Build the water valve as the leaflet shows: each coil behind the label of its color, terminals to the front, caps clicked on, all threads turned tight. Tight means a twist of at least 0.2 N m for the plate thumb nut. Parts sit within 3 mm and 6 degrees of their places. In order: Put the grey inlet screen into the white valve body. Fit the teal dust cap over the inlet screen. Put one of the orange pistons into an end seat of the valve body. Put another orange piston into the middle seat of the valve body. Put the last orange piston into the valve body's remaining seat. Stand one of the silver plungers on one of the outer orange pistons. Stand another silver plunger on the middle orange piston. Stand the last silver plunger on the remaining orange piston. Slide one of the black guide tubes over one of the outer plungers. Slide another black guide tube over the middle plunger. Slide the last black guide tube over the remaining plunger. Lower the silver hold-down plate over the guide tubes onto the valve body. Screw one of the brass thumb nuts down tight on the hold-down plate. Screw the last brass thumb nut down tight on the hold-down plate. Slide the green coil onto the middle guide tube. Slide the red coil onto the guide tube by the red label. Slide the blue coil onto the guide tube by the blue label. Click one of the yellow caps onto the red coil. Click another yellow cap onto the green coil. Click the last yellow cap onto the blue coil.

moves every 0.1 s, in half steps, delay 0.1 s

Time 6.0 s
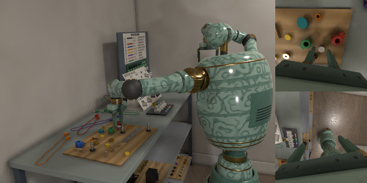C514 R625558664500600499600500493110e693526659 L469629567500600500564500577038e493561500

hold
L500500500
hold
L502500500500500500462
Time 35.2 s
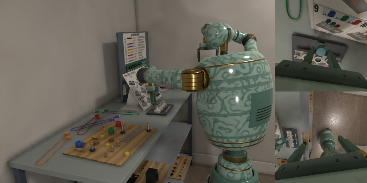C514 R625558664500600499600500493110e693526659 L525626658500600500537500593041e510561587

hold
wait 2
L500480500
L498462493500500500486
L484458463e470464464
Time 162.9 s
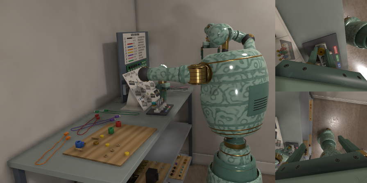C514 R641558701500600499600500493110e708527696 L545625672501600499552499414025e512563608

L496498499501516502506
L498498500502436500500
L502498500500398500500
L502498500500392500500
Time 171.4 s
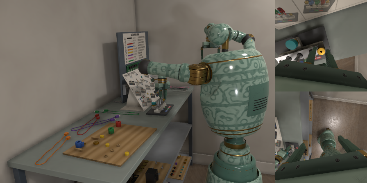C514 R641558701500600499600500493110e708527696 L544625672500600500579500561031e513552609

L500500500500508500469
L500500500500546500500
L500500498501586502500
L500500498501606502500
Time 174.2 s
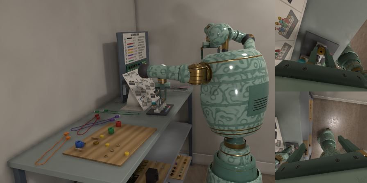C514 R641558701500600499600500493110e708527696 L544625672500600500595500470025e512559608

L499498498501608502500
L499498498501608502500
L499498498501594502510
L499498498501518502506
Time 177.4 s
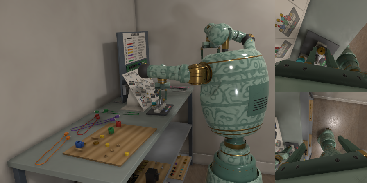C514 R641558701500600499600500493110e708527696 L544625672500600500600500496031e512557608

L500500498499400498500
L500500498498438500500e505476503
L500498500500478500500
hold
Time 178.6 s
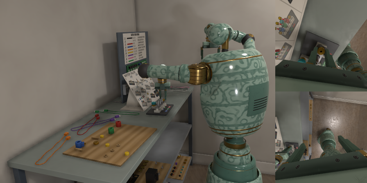C514 R641558701500600499600500493110e708527696 L544625672500600500596500470025e512559608

L499498498501608502500
L499498498501610502500
L499498498501594502510
L499498498501516502506
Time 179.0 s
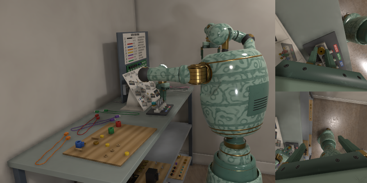C514 R641558701500600499600500493110e708527696 L545625672501600500543499410025e512564608

L499498498500436500500
L500500500500398500500
L502500500500390500500
L502498500500392498500
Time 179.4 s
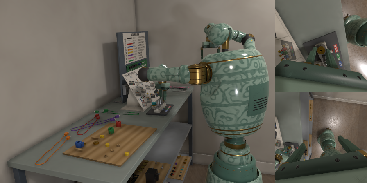C514 R641558701500600499600500493110e708527696 L544625672500600500565500424031e512563608

L500498500500392498500
L500498498499392498500
L502498499499392498500
L500498500500392500500
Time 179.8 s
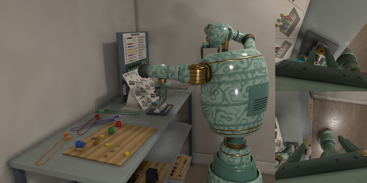C514 R641558701500600499600500493110e708527696 L544625672500600500600500496031e512557608

L500498500500406500469
L500498498500484498500
L500498498500566500500
L500498498500602500500
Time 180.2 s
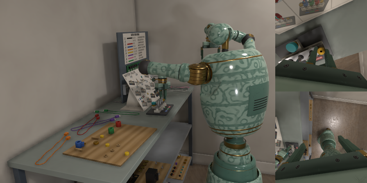C514 R641558701500600499600500493110e708527696 L544625672500600500588500547025e513553609

L500498500502608500500
L500498500501608502500
L500498498501608502500
L500498498501608502500
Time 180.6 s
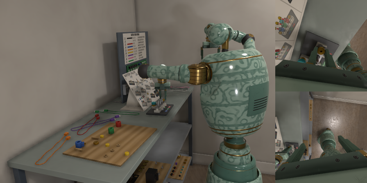C514 R641558701500600499600500493110e708527696 L544625672500600500595500470025e512559608

L499498498501608502500
L499498498501608502500
L499498498501594502510
L499498498501518502506
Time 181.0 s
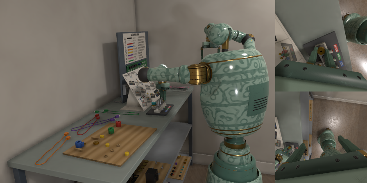C514 R641558701500600499600500493110e708527696 L544625672501600500543499410025e512565607

L500498498500436500500
L502500500500398500500
L502500500500390500500
L500500500500392498500
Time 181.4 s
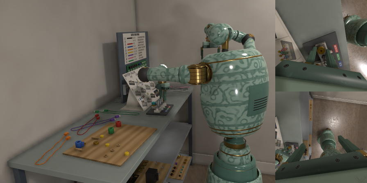C514 R641558701500600499600500493110e708527696 L544625672500600500565500424031e512563608

L500498498499392498500
L500498498499392498500
L502498500500392498500
L502498500500392500500
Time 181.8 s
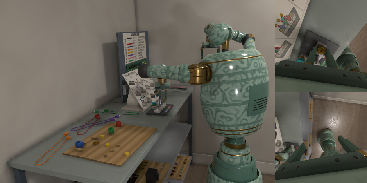C514 R641558701500600499600500493110e708527696 L544625672500600500600500496031e512557608

L500498498498406500470
L500498498500482500500
L500500498500564500500
L500500498500602500500
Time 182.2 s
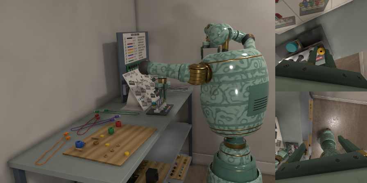C514 R641558701500600499600500493110e708527696 L544625672499600500588500548025e513553609

L500500498502610500500
L500500498502610500500
L500500498500608502500
L499500498500608502500
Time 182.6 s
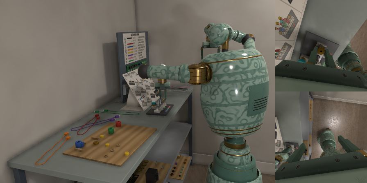C514 R641558701500600499600500493110e708527696 L544625672500600500595500470025e512560608

L499500498501608502500
L499500498501608502500
L499498498501594502510
L499498498501518502506
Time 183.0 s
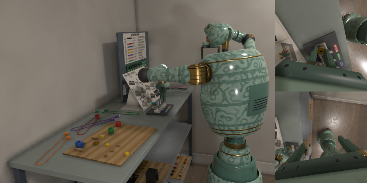C514 R641558701500600499600500493110e708527696 L544625672501600500543500410025e512565608

L500500498500436500500
L502500500500398500500
L501498502500390500500
L500498500500392498500
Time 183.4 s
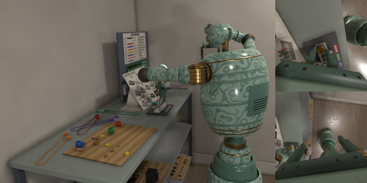C514 R641558701500600499600500493110e708527696 L544625672500600500565500424031e512563608

L500498498500392498500
L500498498499392498500
L502498500499392498500e505466505
L500498500500392498500
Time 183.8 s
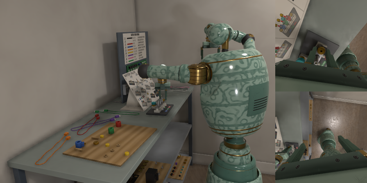C514 R641558701500600499600500493110e708527696 L544625672500600500600500496031e512558608

L500498498500400498500
L500498498500438500500
L500500498500478500500
hold
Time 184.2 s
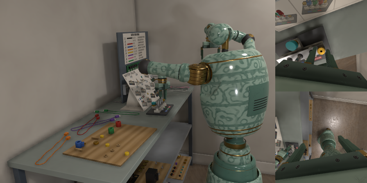C514 R641558701500600499600500493110e708527696 L544625672500600500580500559031e513552609

hold
L500498500500546500469
L500498500500592502500
L500500500500608502500
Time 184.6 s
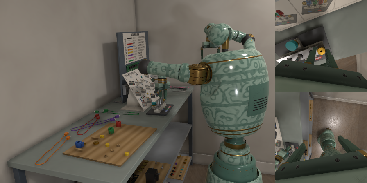C514 R641558701500600499600500493110e708527696 L544625672500600500587500549025e513553609

L500500500501608502500
L500500500502608500500
L500500500500608502500
L500500498501608502500
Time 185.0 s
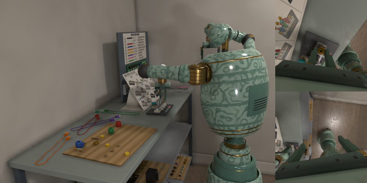C514 R641558701500600499600500493110e708527696 L544625672500600500595500470025e512559608

L500500498501608502500
L500498498501608502500
L500498498501594502510
L500498498500518500506
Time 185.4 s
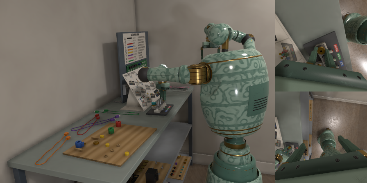C514 R641558701500600499600500493110e708527696 L544625672500600500543500410025e512564608

L500500500500434500500
L500500500500398500500
L500498500500392498500
L502498500500392498500
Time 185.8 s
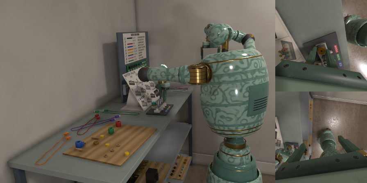C514 R641558701500600499600500493110e708527696 L544625672500600500565500424031e512563608

L502500499500392498500
L500500498499392498500
L500498498499390498500
L500498500500390498500
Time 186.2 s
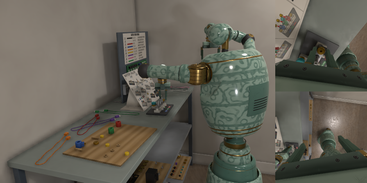C514 R641558701500600499600500493110e708527696 L544625672500600500600500496031e512557608

L500498500500408500470
L500498498500484500500
L500498498500564500500
L500498498500602500500
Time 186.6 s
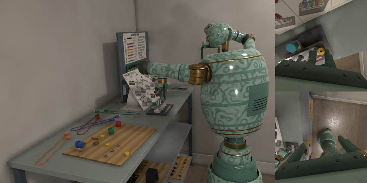C514 R641558701500600499600500493110e708527696 L544625672500600500586500552025e513553609

L500498498501610502500
L500498498501610502500
L500498498500608502500
L500498498500608502500
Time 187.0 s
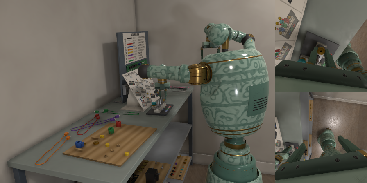C514 R641558701500600499600500493110e708527696 L544625672500600500595500470025e512559608

L500498498501608502500
L500498498501608502500
L499498498501592502510
L499498498502516500506
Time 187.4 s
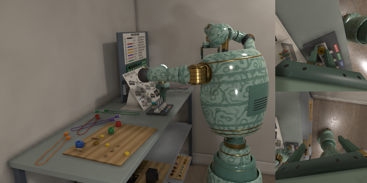C514 R641558701500600499600500493110e708527696 L544625672500600500543500410025e512565608

L500498498500436500500
L502500500498398500500
L502500500500392500500
L500498500500392498500
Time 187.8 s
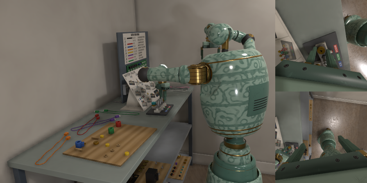C514 R641558701500600499600500493110e708527696 L544625672500600500565500424031e512563608

L500498498500392498500
L500498498499392498500
L502498500499392498500
L502498500500392498500
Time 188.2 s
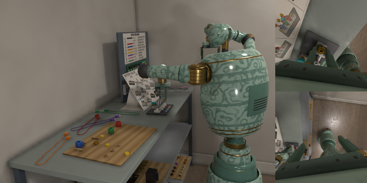C514 R641558701500600499600500493110e708527696 L544625672500600500600500496031e512557608

L500500498500406500469
L500500498500482500500
L500498500500564500500
L498498500500602500500
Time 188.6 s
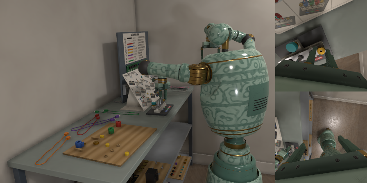C514 R641558701500600499600500493110e708527696 L544625672500600500588500548031e513554609

L499500498500608502500
L500500498501610502500
L500500498502610500500
L500500498502608500500
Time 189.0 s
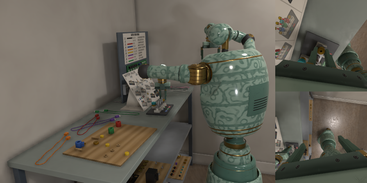C514 R641558701500600499600500493110e708527696 L544625672500600500595500470025e512560608

L500500498501608502500
L500500498501608502500
L500498500500594502510
L500498498500518500506
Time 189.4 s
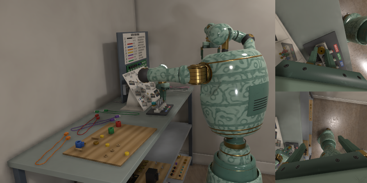C514 R641558701500600499600500493110e708527696 L544625672500600500543500410025e512565607

L500500498500442500500
L500500500500428500500
L502498500500448500500
L500498498500462500500
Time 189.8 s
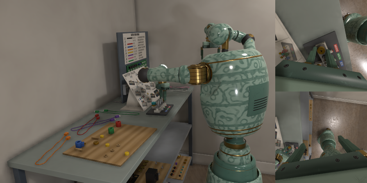C514 R641558701500600499600500493110e708527696 L544625672500600500557500418031e512564608

L500500498500464500500
L500500500500464498500
L502498500500460498500
L500498498498434500500
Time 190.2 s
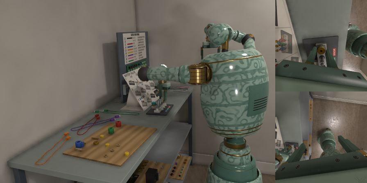C514 R641558701500600499600500493110e708527696 L544625672500600500578500438031e512562608

L500498498498408500500
L502498500500396498500
L502498500500392498500
L500500498499392498500
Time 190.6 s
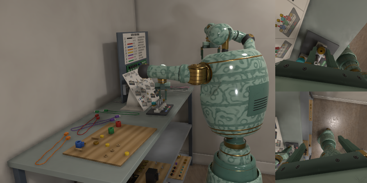C514 R641558701500600499600500493110e708527696 L544625672500600500600500496031e512558608

L499500498499400498500e505468503
L500498500500438500500
L500496500500478500500
L500498498
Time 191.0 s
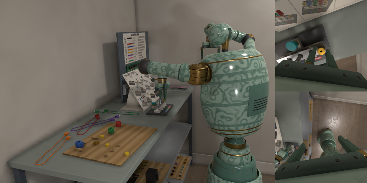C514 R641558701500600499600500493110e708527696 L544625672500600500580500560031e513552609

hold
L502500500500508500469
L502500500502546500500
L500498498501586502500
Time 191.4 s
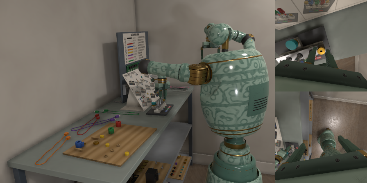C514 R641558701500600499600500493110e708527696 L544625672500600500581500559029e513552609

L500498498500606502500
L500498500500604502500
L500498498500486500500
hold
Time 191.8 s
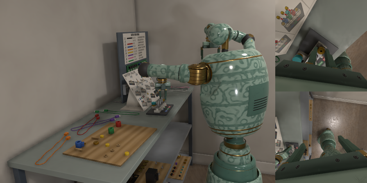C514 R641558701500600499600500493110e708527696 L544625672500600500600500493026e512557609

hold
hold
hold
L500500500500536500500
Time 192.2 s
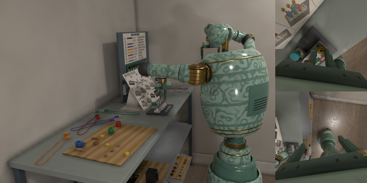C514 R641558701500600499600500493110e708527696 L544625672500600500599500517025e513555609

L500500500500574500500
L500500498502590500500
L500500498502586500500
L500500498500554502500
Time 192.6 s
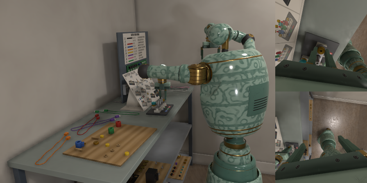C514 R641558701500600499600500493110e708527696 L544625672500600500594500466025e512559608

hold
L502500500500504500500
hold
L502500500500502500510
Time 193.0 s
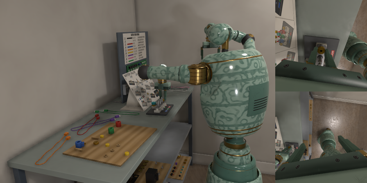C514 R641558701500600499600500493110e708527696 L544625672500600500588500452025e512560608

L502498500500502500506
hold
hold
hold
hold
